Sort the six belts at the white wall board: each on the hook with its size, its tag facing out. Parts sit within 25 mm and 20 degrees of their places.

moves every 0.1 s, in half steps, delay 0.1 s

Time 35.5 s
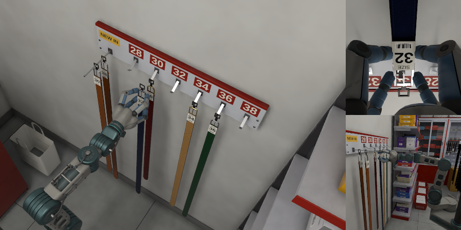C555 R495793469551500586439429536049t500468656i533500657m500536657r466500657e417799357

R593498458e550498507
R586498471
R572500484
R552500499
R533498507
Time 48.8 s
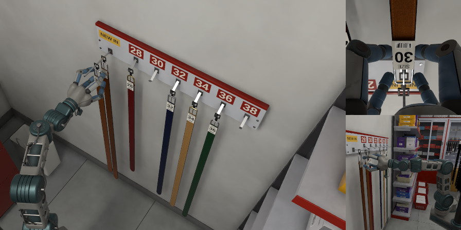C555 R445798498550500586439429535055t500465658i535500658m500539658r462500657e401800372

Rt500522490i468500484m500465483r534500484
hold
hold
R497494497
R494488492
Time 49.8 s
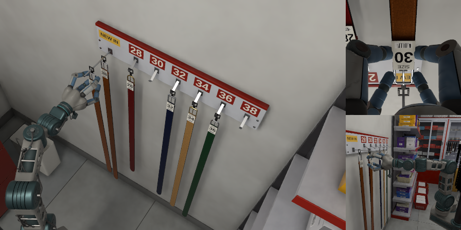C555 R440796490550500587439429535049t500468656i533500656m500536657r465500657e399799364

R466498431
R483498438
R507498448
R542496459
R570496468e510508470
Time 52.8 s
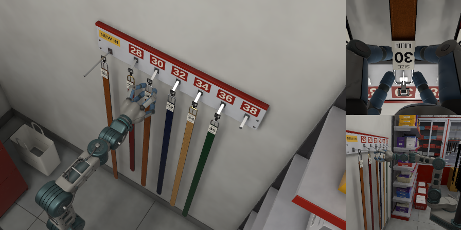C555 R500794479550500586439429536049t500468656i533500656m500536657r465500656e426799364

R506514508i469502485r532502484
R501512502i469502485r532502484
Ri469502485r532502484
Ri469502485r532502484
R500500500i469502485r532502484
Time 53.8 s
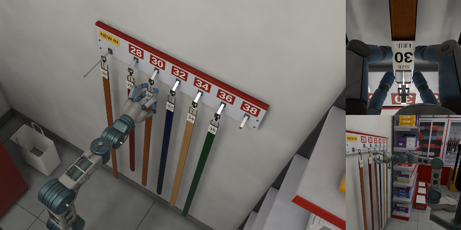C555 R501797482550500586439429535049t500468656i533500656m500536657r465500656e427799366

Rt500514495i476502490m500474489r525502489
Rt500505498i492501497m500491497r509501497
R500502500t500499500i501500500m500501500r499500500
Rt500497500i503500500m500503500r497500500
Rt500496500i504500500m500504500r496500500
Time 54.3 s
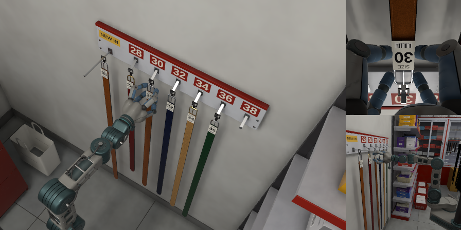C555 R501797482550500586439429535052t500466656i534500657m500537657r464500657e427799366

Rt500488500i512500500m500511500r489500500
Rt500486501i514500500m500512500r487500500
Rt500492501i509500500m500506500r493500500
Ri503500500m500501500
hold
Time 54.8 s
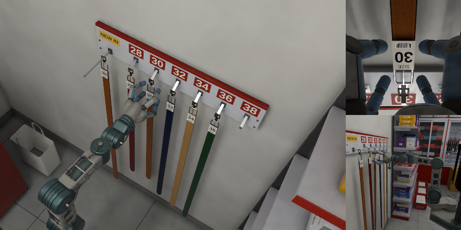C555 R501797482550500586439429535078t500452657i548500657m500549657r451500657e427799366

hold
hold
R490500483
R474500466
R446498455e447502457
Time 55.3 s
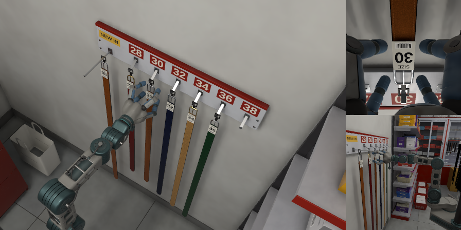C555 R501798481550500586439429535077t500452657i548500657m500548657r452500657e427799365

R423500455e432504450
R404500463e429508447
R398500472e435510448
R394500485e443508456
R391500497
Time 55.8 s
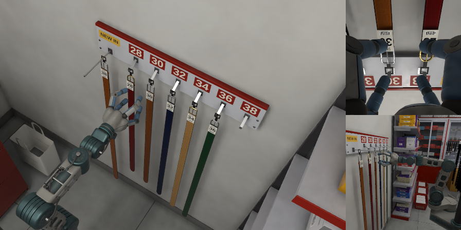C555 R480797470550499587439429535077t500452657i548500657m500548657r452500657e411800352

R392500509
R396500521
R403500539
R413500556
R438500573
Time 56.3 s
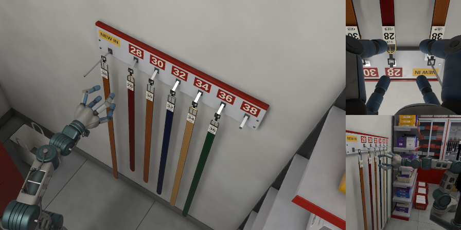C555 R453797474550500587439429535077t500452657i548500657m500548657r452500657e402800348

R462502585
R492502595
R512500598
R527500588
R533500573
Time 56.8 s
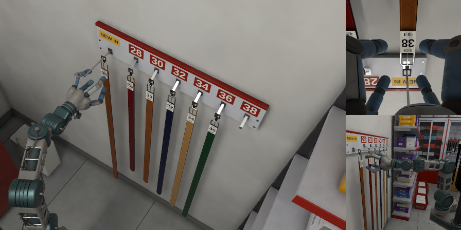C555 R445798496551500586439429536077t500452657i548500657m500548657r452500657e402800370

R528500553
R522498535
R512498516
R505498503
hold
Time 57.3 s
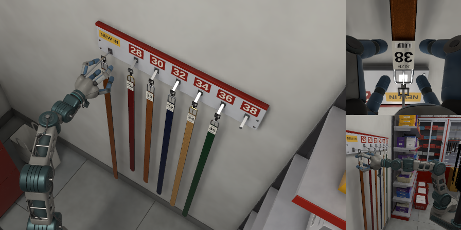C555 R451798509550500586439429536077t500452657i548500657m500548657r452500657e406803383

hold
hold
hold
R502498500t500506500i495500500m500495500r505500500
Rt500512500i489500500m500488500r511500500
Rt500512500i489500500r511500500
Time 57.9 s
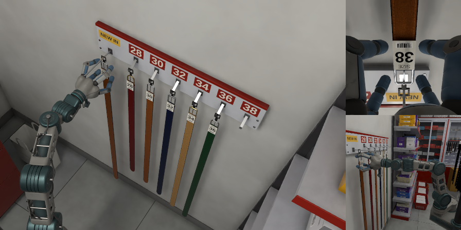C555 R451797509550500586439429535071t500456657i546500657m500545657r454500657e406803383

Rt500512500i489500500m500488500r511500500
R502500500t500505500i490500500m500502500r510500500
Rt500503499i496500499m500493498r505500499
Rt500511495i483500493m500478492r518500493
Rt500520491i471500486m500465485r530500486
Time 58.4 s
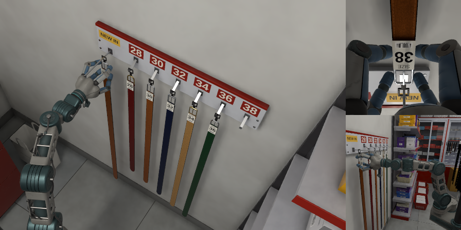C555 R451797509550500586439429535053t500466658i535500657m500538657r463500658e406803383

Rt500521490i470500485m500465483r532500484
R498496500
R497490497
R488488484t500518492m500467484
R478490463
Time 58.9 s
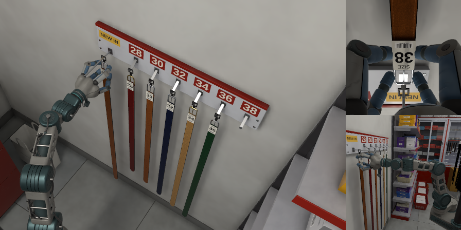C555 R451796509550500586439429536049t500468656i534500656m500536657r465500656e406803383

R467496444
R460496430
R456496423e468488424
R454498422e468492424
R455500424e474496425
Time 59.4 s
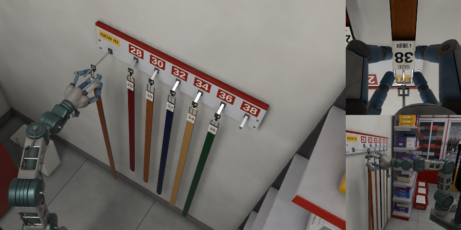C555 R441796492550499587439429535049t500468656i533500656m500536657r465500656e401800368

R457500425i471501486r530501485e480498427
R470498424e485500428
R490496427
R525498428i471501486r530501485
R558498428i471501486r530501485
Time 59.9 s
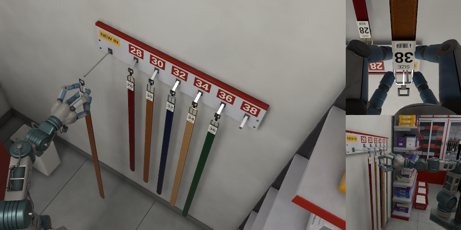C555 R434795473550499587439429535049t500468656i533500656m500536657r465500656e396799349

R584498431i471501486r530501486
R596496438i471502486r530502486
R603498446i471502486r530502486
R606496451i471502486r530502486
R607496455i471502486r530502486
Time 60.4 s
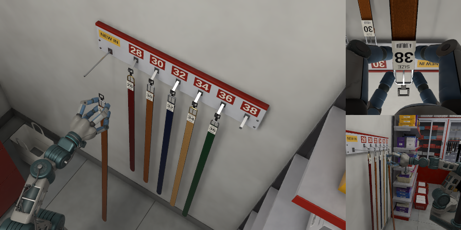C555 R457795457550500586439429535049t500468656i533500656m500536657r465500656e400805334

R607496460i471502486r530502485e518518509
R609498460i471502486r530502485e527510517
R611498462i471502486r530502485e538502520
R610496464i471502486r530502486e550494521
R612496465i471502486r530502486e558486523
